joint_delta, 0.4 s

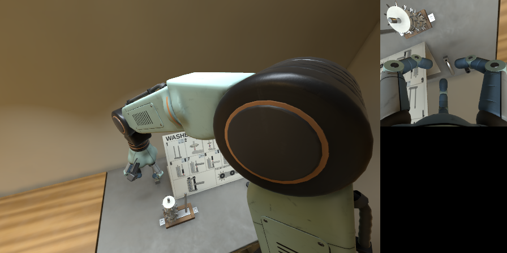R joints -31 14 100 -4 60 -6, 398 237 1057, -1 0 -100, 77 63 -1, 47, tips 0 -31 132, 28 15 132, -28 15 132. Torso joints 273. Base. Camera 54 184 1534, 74 -24 -63, -30 -95 0

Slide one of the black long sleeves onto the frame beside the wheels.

R512634359500503240500t500500500i500500500m500499500 B500500500
